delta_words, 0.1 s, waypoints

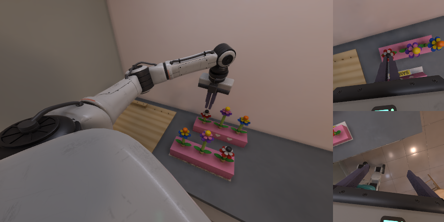R 384 212 -91, 0 100 0, 63 0 -78, 128. L 217 363 480, 8 98 18, 86 2 -51, 6. Base. Head 51 40. Camera 552, 0 64 77, 100 0 0

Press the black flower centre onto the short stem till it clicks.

R right 0 L left 10 up 60 near 20 tipaway 3 tipright 3 open 51 B500500500 E498500
